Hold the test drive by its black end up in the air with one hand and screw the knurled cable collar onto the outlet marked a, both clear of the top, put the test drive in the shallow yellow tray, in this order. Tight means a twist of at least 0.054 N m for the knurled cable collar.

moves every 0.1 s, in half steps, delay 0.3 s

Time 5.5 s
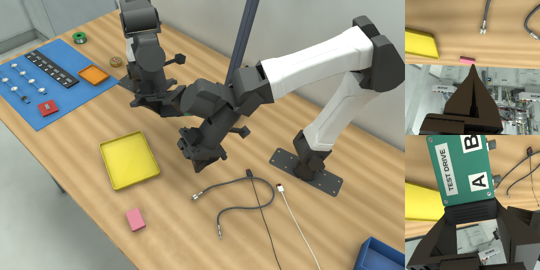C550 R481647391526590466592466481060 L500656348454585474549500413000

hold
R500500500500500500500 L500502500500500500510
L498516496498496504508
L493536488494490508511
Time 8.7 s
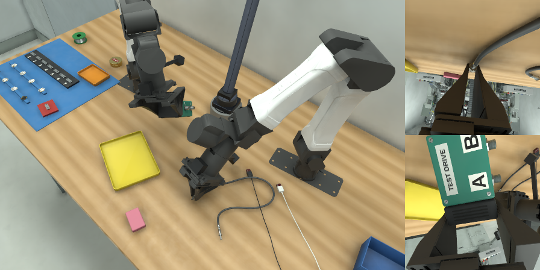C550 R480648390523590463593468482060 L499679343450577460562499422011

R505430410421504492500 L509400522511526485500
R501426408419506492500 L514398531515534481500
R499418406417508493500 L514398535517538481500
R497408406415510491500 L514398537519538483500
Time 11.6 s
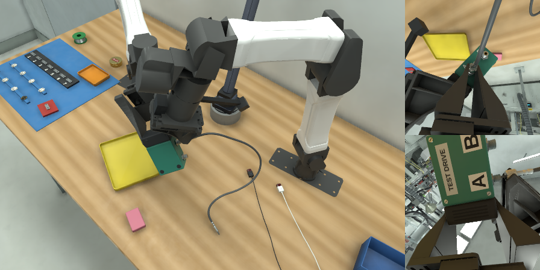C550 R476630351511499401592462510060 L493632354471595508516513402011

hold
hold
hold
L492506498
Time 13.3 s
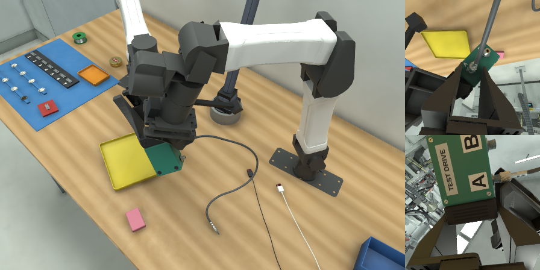C550 R475631351510500401592463509060 L490633353470595509515514402031

L500500500497498510522
L504496502499494524500
L504494506520480537500
L498494506542464544500
L500494500561448547500
L502494500569438546500
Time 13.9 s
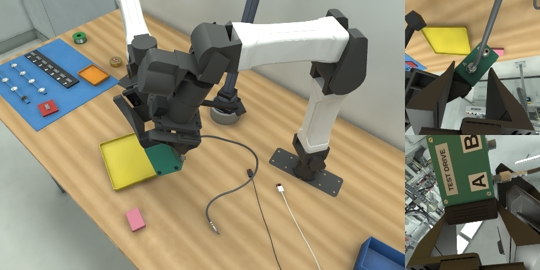C550 R475631351510500401593463509060 L491633353461592508517516403053

L504496504574426542500
L506500504578418538500
L506500504580416528500
L504500506581416520500
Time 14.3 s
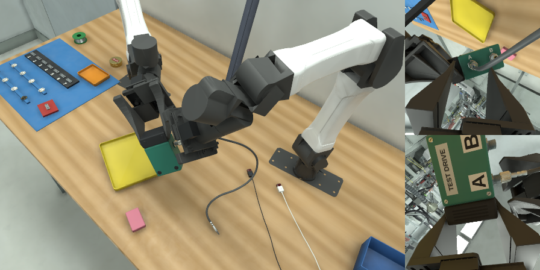C550 R475631351510500401593463509060 L491632354425564519541567438053

L502500504581418512500
L502502502578424506500
L502504502574442502500
L502506504566460502500
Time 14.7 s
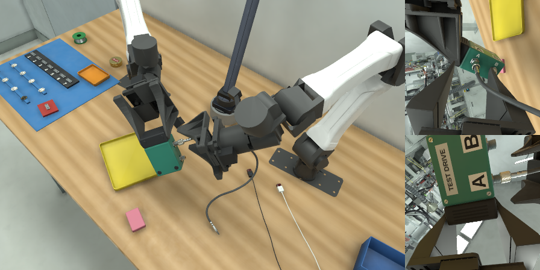C550 R475631351510500401592463509060 L491631354410544500544589510053

L502504504542478504500
hold
hold
hold
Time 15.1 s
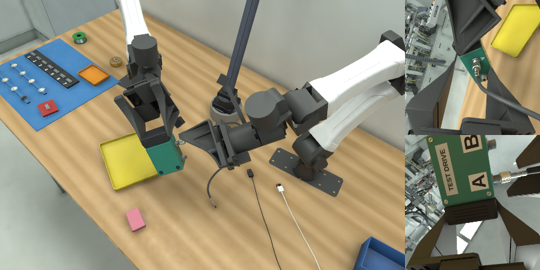C550 R476631351512500401592463511060 L491632354411545490532575558053

hold
hold
hold
L490506507502506506478
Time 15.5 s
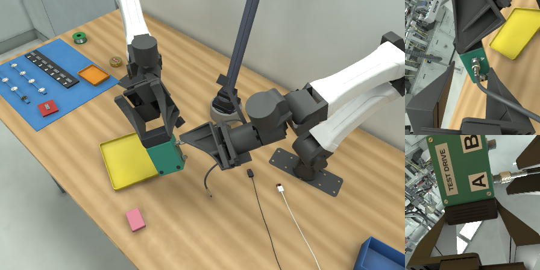C550 R476631351512500401592463511060 L491632354411545490531574559053

L482514505504510508470
L482516505504508506500
L488506499500502504485
L494498496
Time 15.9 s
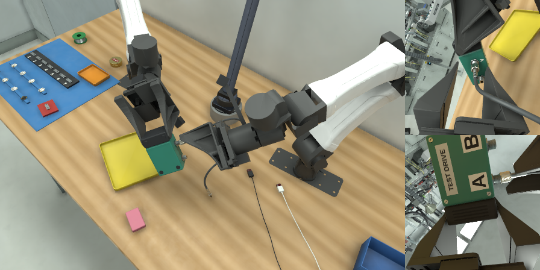C550 R475631351511500401592463510060 L490634354410543494532574560023

hold
hold
L500502502494504500496
L500504502458522498500
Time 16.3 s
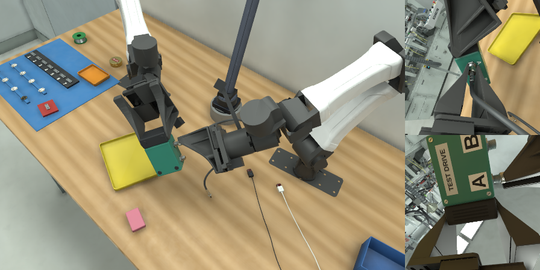C550 R475631351510501401593463509060 L488634354409542494531575559012

L500506504416542495500
L500506504389552492500
L500504502385554490500
L502504498383554490500
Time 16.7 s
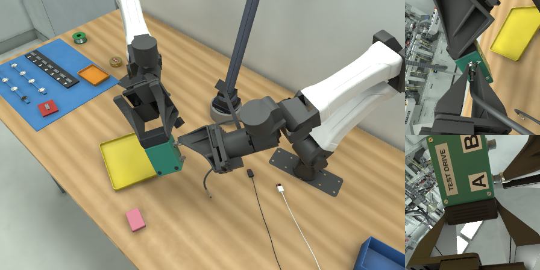C550 R475631351510501401593464509060 L488635354409541494538587531012

L500502496381554493500
L500500496383552492500
L498498496383552492500
L498498496381554493500
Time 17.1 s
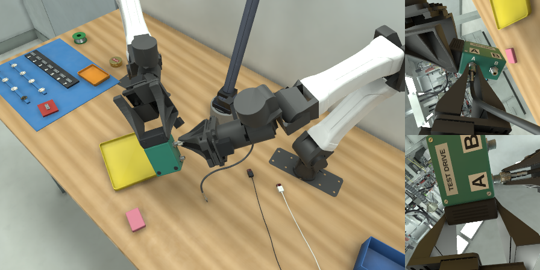C550 R475631351510501401593464509060 L489636355409542495540580455012

L498496496384556494500
L496494498384556494500
L496492500386554494500
L496490500384556494500
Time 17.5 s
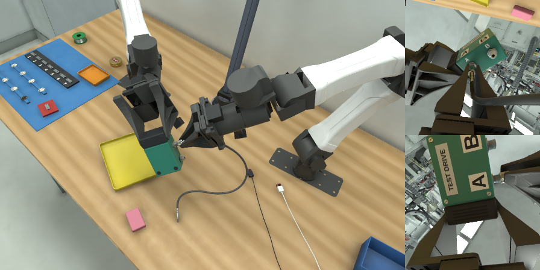C550 R475631351510501400593464509060 L489636353410542494509507401012

L496490502386556494500
L496490504384558494500
L496490506386558494500
L495490510386556494500
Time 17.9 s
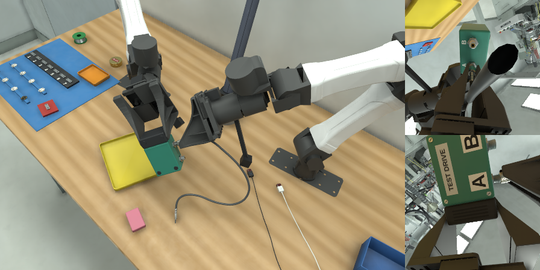C550 R475631351510501400593463509060 L489636352410543494478442422012

L495492510394554496512
L497494512430538498500
hold
hold
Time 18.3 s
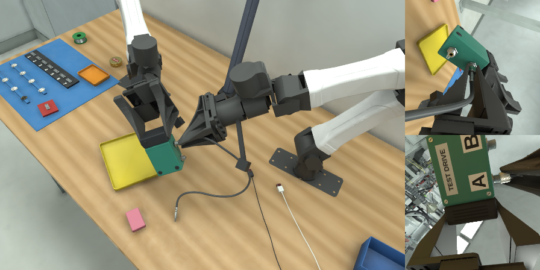C550 R475631351511501401592463510060 L489635352410542493457410509016

L498498502506498502508
L500498500544480504500
L500498498587460507500
L500498498611450508500
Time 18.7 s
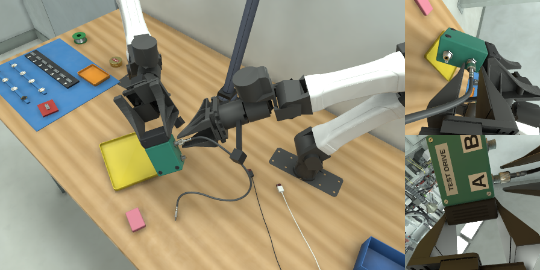C550 R475631351511501401592463510060 L489635353409542494458412523032

L500502502615448508500
L500502500615446508500
L500500502617446508500
L500498504617446508500
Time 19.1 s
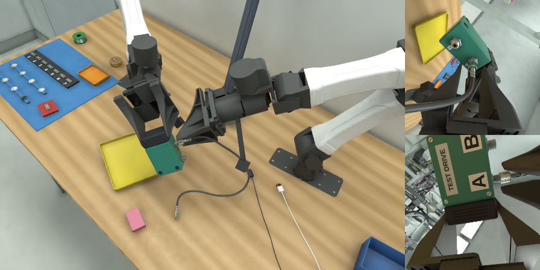C550 R475631351511501401592463510060 L489635353409542495466420450032

L498496506615448508500
L498498504617446508500
L498498502615448508500
L498496502615448508500
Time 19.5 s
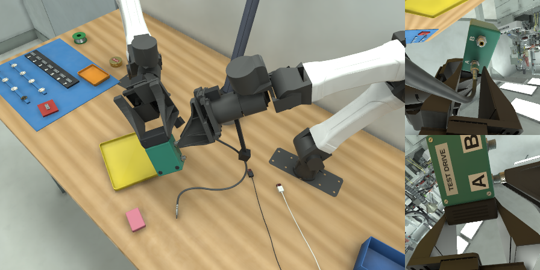C550 R475631351511501401592463510060 L489636354409542495494474403032

L500496502617446510500
L500500502617446508500
L502502504617448508500
L500498502615448508500
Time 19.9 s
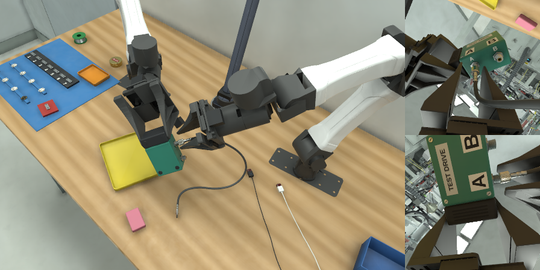C550 R475631351511501401592463510060 L488635354409542494529552419032

L500496500617446508492
L500496500617446508500
L500496500609452510500
L500494498573468508500
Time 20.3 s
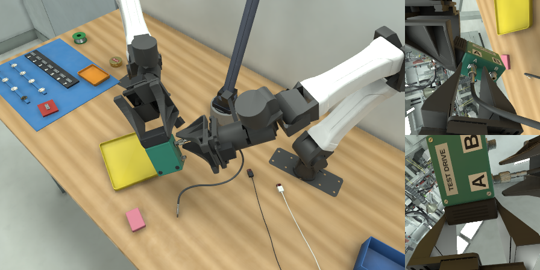C550 R475631351511501401592463510060 L488635355410542494542590507024

hold
L498492502506498502500
L498494502500500502500
hold
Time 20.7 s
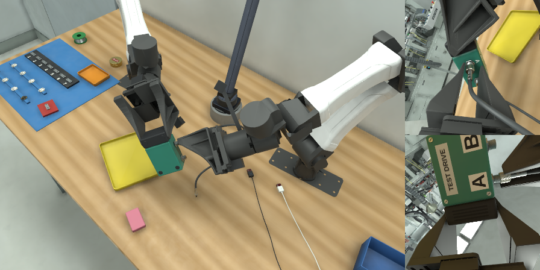C550 R475631351511501401592463510060 L488635354410543495531574559024

hold
hold
hold
hold
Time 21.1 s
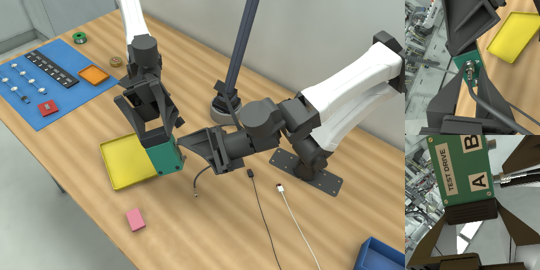C550 R475631351511501401592463510060 L488635354410543495532574560024

L494492498
L490492495500500504485
hold
hold
hold
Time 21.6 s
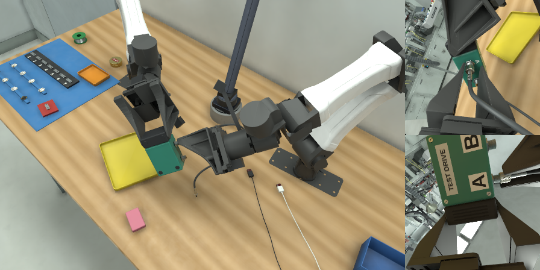C550 R475631351511501401592463510060 L488635354410543494531574560024

L496494500492504500496
L498496502454522499500
L498496504414542495500
L500498504392554494500
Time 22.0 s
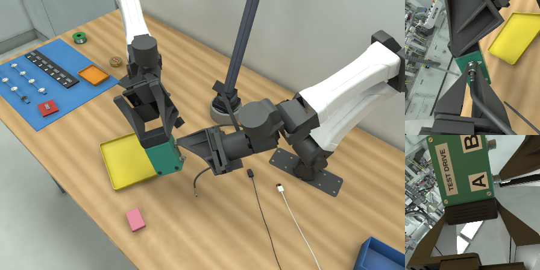C550 R475631351510501401592463509060 L488635354410542494531574560012

L502498504388556494500
L502500504386554494500
L502500498383554492500
R506414494 L500500496383554492500
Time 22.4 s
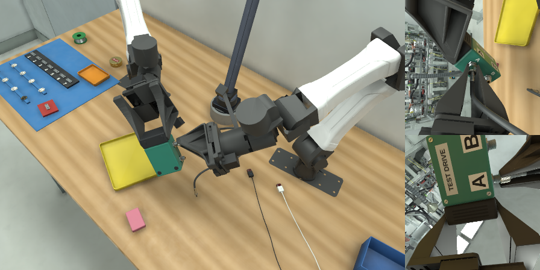C550 R475631351510501401593463509060 L488635354409542494542591499012

L498500496381554493500
L498498496381554493500
L498498496381554493500
L498496496382554495500
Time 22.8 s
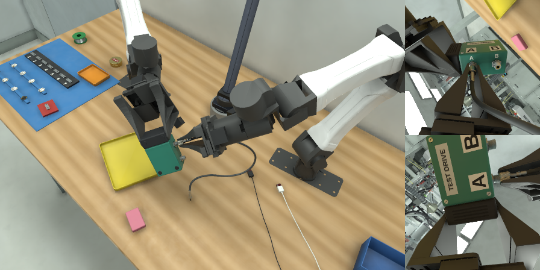C550 R475631351511501401593463510060 L488636354409542495530555422012

L498494496382554495500
R508414494469498488500 L498494496384554494500
L498492498384554494500
L498492498384556494500
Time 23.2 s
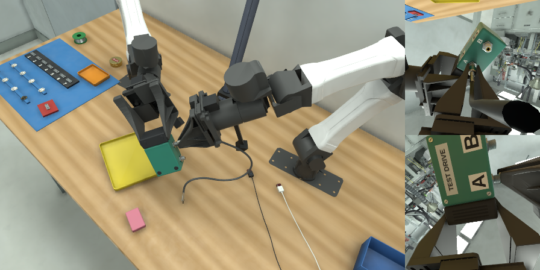C550 R475631351510501401593464509060 L488636353410542495495477403012

L498492500384554494500
L498492502382556495500
L498492502390552494512
L498492502428534496500
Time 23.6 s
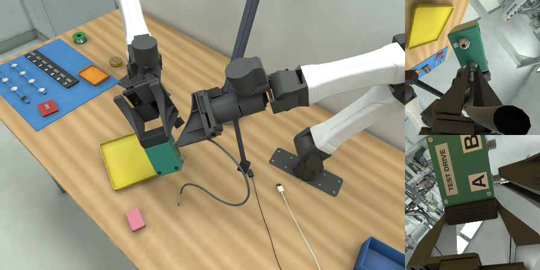C550 R475631351510501401593464509060 L488636352410542495467423446012

L498494504470514500500
L498496502492504502500
L500498500504498502508
L500498502544480506500
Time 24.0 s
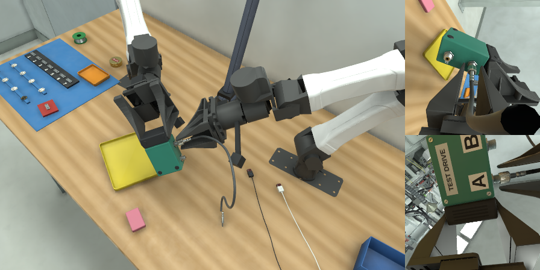C550 R475631351511500401593463510060 L488635352410543495457412520024

L502496500587460507500
L500492502609448510500
L498492504615446510500
L498498504615448510500
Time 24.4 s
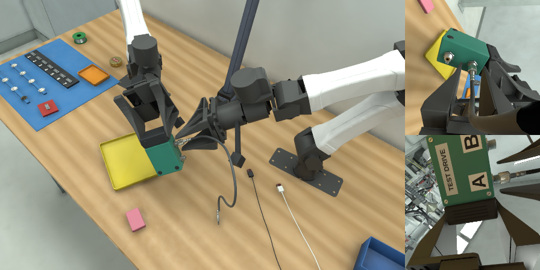C550 R475631351511500401593463510060 L488636352410542495457410502032

L498498502617446508500
L498498502615448508500
L498496502619446509500
L498496502615448510500
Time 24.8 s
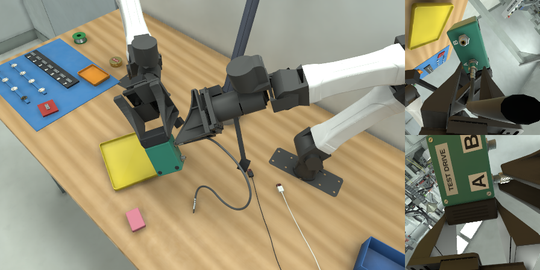C550 R475631351511500401593463510060 L488635353409542494473432431032

L498494502617446508500
L496494502617446508500
L496492502617448510500
L498494502615448510500
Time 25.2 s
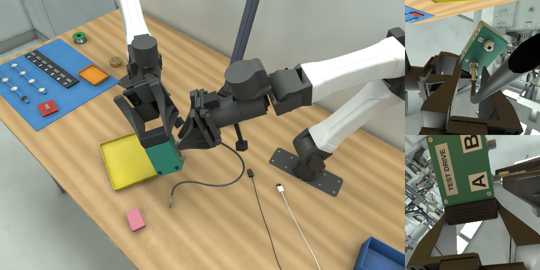C550 R475631351511500401593463510060 L488636353409542494508504400032

L500498502617448508500
L500500502615448508500
L502498502617446508492
L502496502617448508500
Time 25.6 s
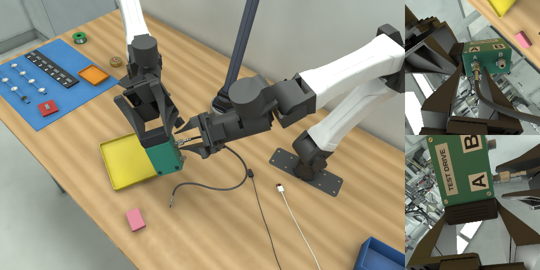C550 R475631351511500401593463510060 L488634354409542494539579453032

L500496502609452508500
L500496502572468506500
L500494502530486504500
hold
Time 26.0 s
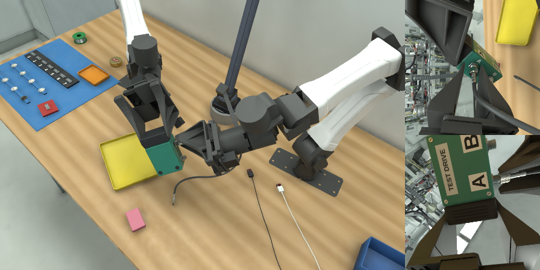C550 R475631351511500401593463510060 L488634354410542494539588528024

hold
hold
hold
hold
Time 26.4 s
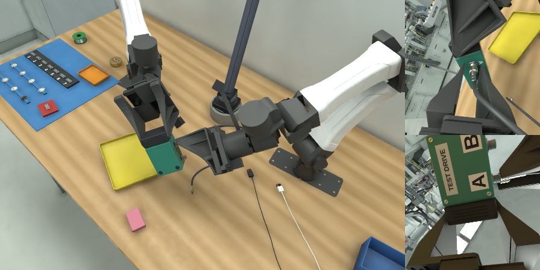C550 R475631351511500401593463510060 L488635354410543494531574560024

hold
hold
hold
hold
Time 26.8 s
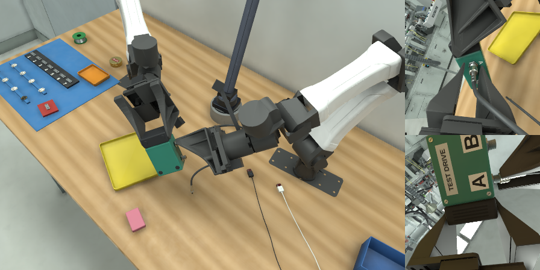C550 R475631351511500401593463510060 L488635354410543494531574560024

hold
L498494504500502504485
hold
hold
hold
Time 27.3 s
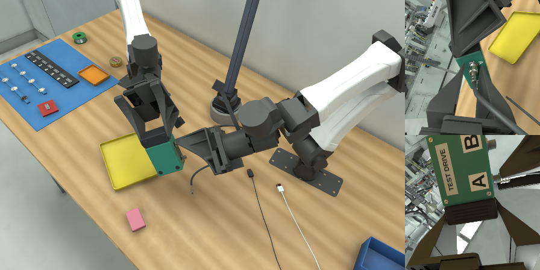C550 R475631351511500401593463510060 L488635353410543494531574560024

L498494502476512501500
L498496502432532498496
L498498506400550496500
L500500504388556494500
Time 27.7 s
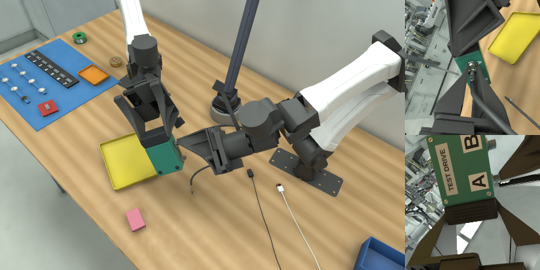C550 R475631351511500401592463510060 L488635354410543494531575559012

L500502504383558492500
L502504498383554492500
L500504498385552492500
L500502498385554490500
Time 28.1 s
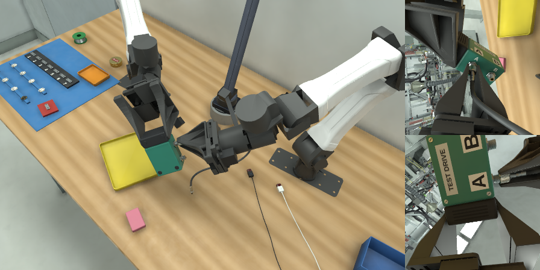C550 R475631351511500401593463510060 L488635354409542494542590487012

L498502498385554490500
L498500498383554492500
L498500498383552492500
L498498498383554492500
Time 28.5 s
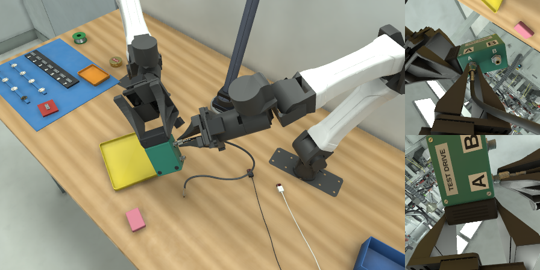C550 R475631351510500401593464510060 L488636354409542495522536409012

L498496500385554492500
L498496500383554492500
L498496502384554494500
L496496504384556494500
